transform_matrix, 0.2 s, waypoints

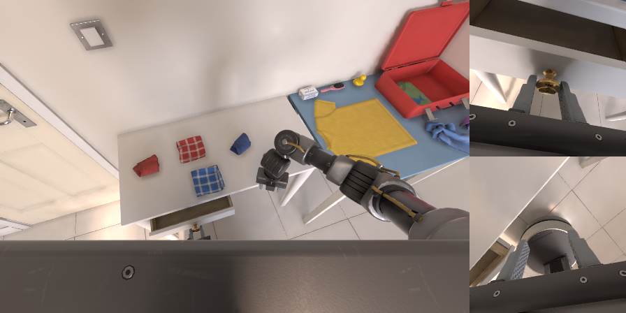R 426 -144 832, -2 -6 -100, -25 -97 6, 60. L 286 167 684, 79 25 -56, 30 -95 -1, 34. Base. Head 0 60. Camera 117 0 1622, 50 0 -87, 0 -100 0
right matrix: 0.969 -0.248 -0.020 0.426 -0.248 -0.967 -0.062 -0.144 -0.004 0.065 -0.998 0.832; gripper: 0.060
left matrix: 0.540 0.300 0.787 0.286 0.163 -0.954 0.252 0.167 0.826 -0.008 -0.564 0.684; gripper: 0.034
base: 0.000 0.000 0.000
head: 0.000 1.046

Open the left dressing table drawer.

left matrix: 0.568 0.300 0.766 0.267 0.177 -0.954 0.242 0.161 0.804 -0.002 -0.595 0.682; gripper: 0.024
